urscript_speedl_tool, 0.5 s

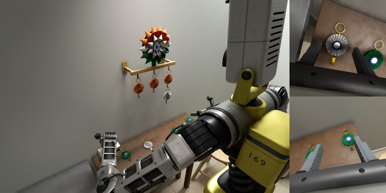R 342 661 916, -38 57 73, 89 0 46, 68. L -215 752 627, -22 94 26, 77 0 64, 68. Camera 801, -1 50 87, 100 1 0

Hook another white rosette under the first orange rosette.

speedl(in_tool([-0.002, 0.001, 0.001, 0.00, 0.00, 0.00]), a=5) # right
rq_move(97) # right
speedl(in_tool([-0.005, -0.001, 0.026, 0.01, 0.00, -0.02]), a=5) # left
rq_move(97) # left
